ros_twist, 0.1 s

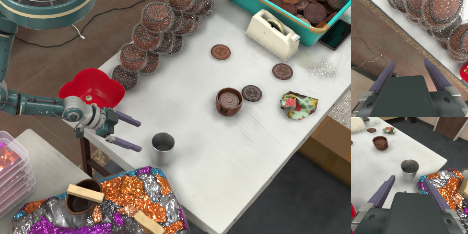R 346 -342 135, 80 -3 -61, -4 -100 0, 80. L 397 295 247, 0 0 -100, 0 -100 0, 80. Camera 271 -1323 1613, 11 57 -81, 99 -9 7

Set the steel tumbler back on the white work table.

finished: true
